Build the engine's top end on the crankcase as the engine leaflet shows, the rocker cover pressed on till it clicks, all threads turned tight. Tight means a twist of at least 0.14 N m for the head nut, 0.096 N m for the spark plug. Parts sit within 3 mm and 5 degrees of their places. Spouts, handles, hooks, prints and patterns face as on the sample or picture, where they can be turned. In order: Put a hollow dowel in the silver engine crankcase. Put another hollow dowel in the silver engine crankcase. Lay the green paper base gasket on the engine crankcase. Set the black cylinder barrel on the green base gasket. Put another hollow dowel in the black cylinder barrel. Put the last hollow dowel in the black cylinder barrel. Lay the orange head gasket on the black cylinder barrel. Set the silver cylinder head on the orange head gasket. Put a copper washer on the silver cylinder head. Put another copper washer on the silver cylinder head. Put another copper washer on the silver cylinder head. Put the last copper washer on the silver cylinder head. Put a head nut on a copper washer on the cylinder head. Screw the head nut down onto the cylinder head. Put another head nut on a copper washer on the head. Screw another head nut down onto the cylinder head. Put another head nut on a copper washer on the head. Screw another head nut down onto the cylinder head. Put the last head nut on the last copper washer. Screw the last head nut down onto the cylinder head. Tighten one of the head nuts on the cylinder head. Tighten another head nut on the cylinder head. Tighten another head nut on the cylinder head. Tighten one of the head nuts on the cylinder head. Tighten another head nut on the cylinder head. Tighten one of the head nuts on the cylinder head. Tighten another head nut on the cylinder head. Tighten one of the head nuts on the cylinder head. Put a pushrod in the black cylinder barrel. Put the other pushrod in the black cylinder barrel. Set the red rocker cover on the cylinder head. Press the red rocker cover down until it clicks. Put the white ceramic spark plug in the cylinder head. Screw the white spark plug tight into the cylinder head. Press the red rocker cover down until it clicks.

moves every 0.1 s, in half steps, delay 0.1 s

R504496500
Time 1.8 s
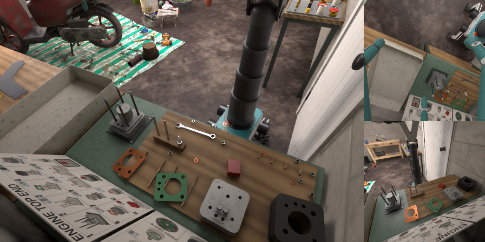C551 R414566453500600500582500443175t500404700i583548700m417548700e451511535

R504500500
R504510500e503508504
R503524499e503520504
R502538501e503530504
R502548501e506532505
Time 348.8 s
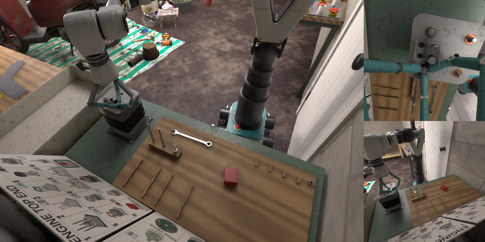C551 R435628367500600500579500561012t500487668i511507668m491505667e442567458

R501496498500630500500t500511493i488493492m510494493
R500496500500632500500t500508496i490494494m508495495
R502496501500624500500t500506497i492495495m507496496
R502496501500592500500t500500501i498498499m503499499
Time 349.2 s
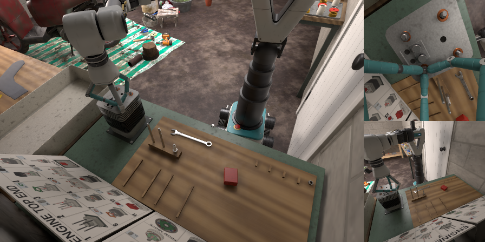C551 R435628366500600500600500496007t500491663i510507666m492504666e442567458

R502498501500548500500t500497502i501500500m500501500
R504500502500484500500t500496501i502501500m499501500
R504500502500426500500t500496501i502501500m498501500e499496502
R505500503500386500500
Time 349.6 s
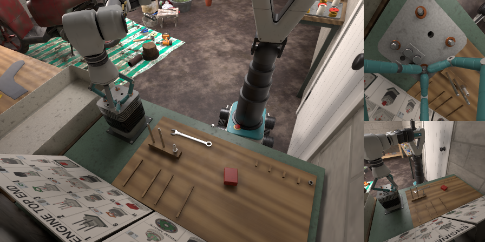C551 R435628366500600500597500475011t500487665i511507666m491505666e442568457

R505496503499370502500
R505496503499368502500
R504496502499378502500t500497502i499499501m501499501
R504496502500408500500i497498501m502499501
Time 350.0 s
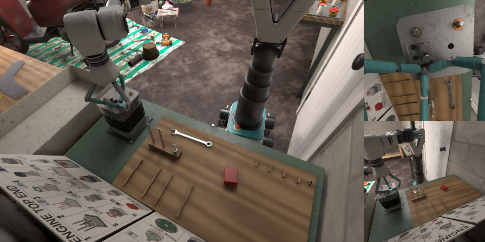C551 R435628367500600500590500544014t500486665i512507667m490505666e441567458

R504496502500452500500
R502498501500516500500t500503499i497498498m502499499
R502498501500574500500t500508496i492495494m507496495
R501498498500612500500t500512493i487492490m512493491e500496500
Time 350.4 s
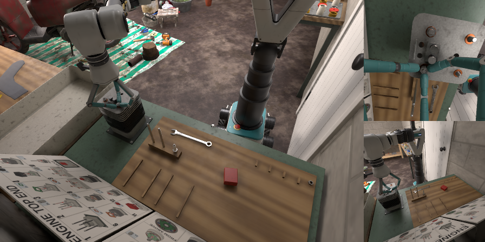C551 R436628367500600500579500561012t500485666i511506667m492504667e441567458

R501496498500630500500t500510494i487492491m513493491
R500496500500632500500t500508496
R500496500500624500500t500505498i491494494m509495494
R502498501500592500500t500502499i497498498m503498498
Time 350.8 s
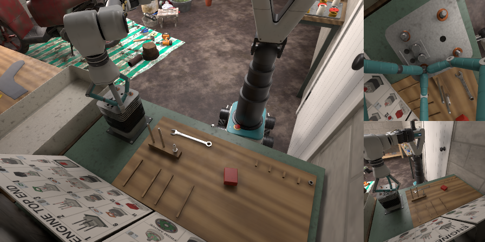C551 R435628366500600500600500496007t500490663i510506666m493503666e441567458

R502498501500548500500t500499500i501500500m499500500
R504498502500484500500t500498500i501501500m499501500
R504498502500426500500i501501500m499501500
R504498502500388500500
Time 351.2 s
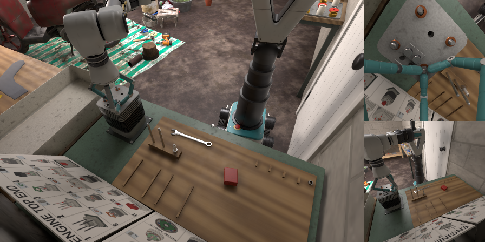C551 R435628366500600500597500476010t500489663i511507667m491504666e442567458

R504498505500370500500
R504498505500368500500e499494502
R504496505500378500500
R504496502500412500500
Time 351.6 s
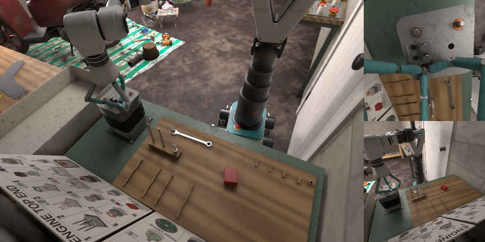C551 R435628367500600500590500544011t500488663i511508667m491504666e441567458

hold
Ri500499500
hold
hold
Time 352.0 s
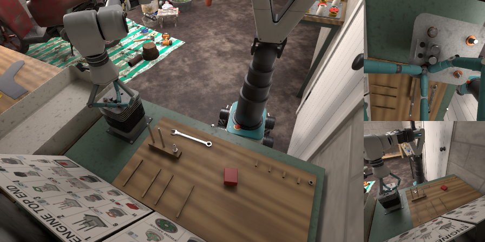C551 R436628367500600500574500568011t500488663i511508667m491504666e441567458

hold
R504498502499496502500t500500505i501500501m502500501
R504498502499500502500
R502498501500536500500t500496503i500499500m500501501
R502498501500580500500t500502497i494496497m504497497
R502496501500614500500t500506495i490494494m509495494
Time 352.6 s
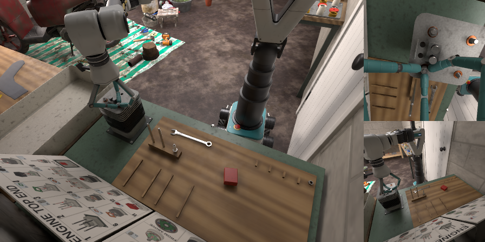C551 R436628367500600500576500566012t500486668i512507667m492505667e441567458

R500496500500628500500t500506496i491495495m508495495
R500496500500630500500t500505497i491495495m509495494
R500496500500622500500t500504498i493496496m508496495
R502496501500592500500t500501500i498498499m503499499e500496500
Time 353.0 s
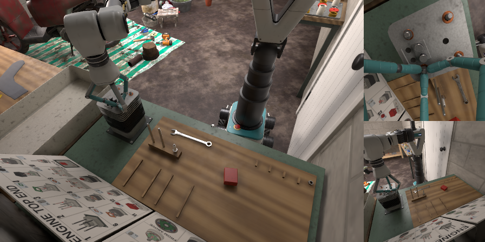C551 R435629366500600500600500506009t500488665i510506666m492504667e442568458

R502496501500550500500t500499501i501500500m500501500
R504496502500484500500t500498500m499501500
R504496502500426500500t500498500i501501500m498500500
R504496502500388500500
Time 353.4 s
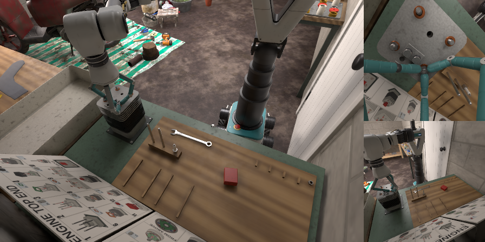C551 R435628366500600500596500471012t500486665i511506667m492505667e441567458

R505496503500372500500
R505498503500370500500t500502500
R505498503500376500500t500500502i498499500m502500500
R503498504500408500500t500502502i496498500
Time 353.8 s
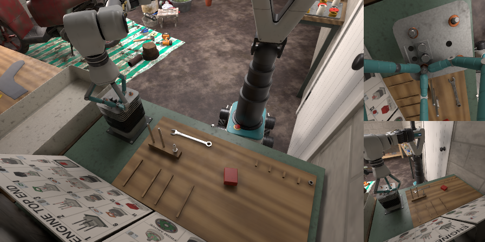C551 R435628366500600500594500535013t500486665i512507667m490505667e442567458

R503498504500450500500t500500501i498498499m503499499
R502496501500516500500t500505497i493495496m507496496
R503498499500574500500t500507495i491494494m510494494e500496500
R501496498500612500500m509495494
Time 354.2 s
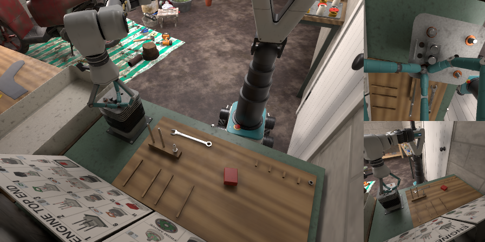C551 R436628367500600500576500565010t500487667i510507667m492504667e442568458

R501496498500628500500t500507496i490493494m510494494
R500496500500630500500t500507496i489492493m511494493
R500496500500624500500t500505497i491494494m509495494
R499498502500592500500t500501500i497498498m503499498
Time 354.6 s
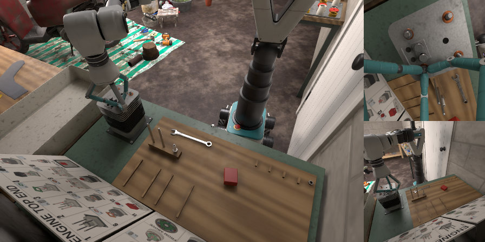C551 R435628366500600500600500506008t500490664i510507667m493504667e442567458

R501498503500550500500t500498501i501500500m500501500
R501498503500484500500t500497501i502501500m499501500
R504498502500426500500t500496502i502501500m498501500
R504498502500388500500t500497501e499496502
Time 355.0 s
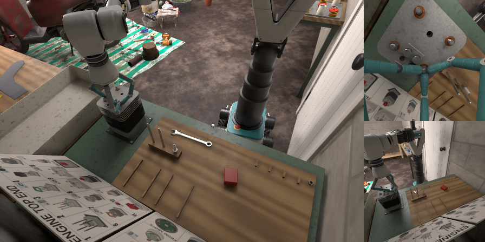C551 R435628366500600500596500471010t500488664i510508667m492505667e442568458

R505498503500372500500i501500500
R505496503500370500500t500501500
R505496503500376500500t500500502i499498500
R504496502499408502500t500502502i497497500
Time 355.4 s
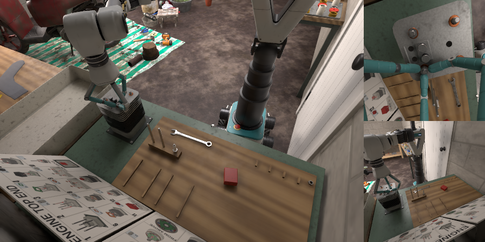C551 R435628367500600500594500535014t500486665i512508667m490505667e441567458

R504498502499450502500t500503502i497497501
R502498501500516500500t500504501i501500501
R503498499500574500500t500501499i498498498m503499499
R503498499500612500500t500505495i492495494m508496495
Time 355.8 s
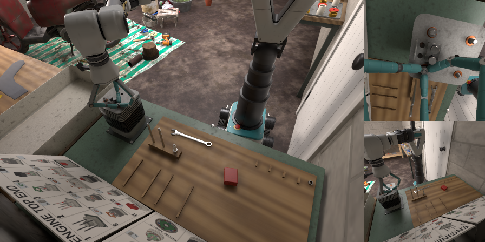C551 R435628367499600500576500565012t500488668i511507668m490505667e441567458

R503498499500628500500t500508494i488493492m510494494e500498500
R502496501500630500500t500509494i487493492m510494494
R502496501500624500500t500507497i490495495m508496496
R502496501500592500500t500502499i497498499m503499499
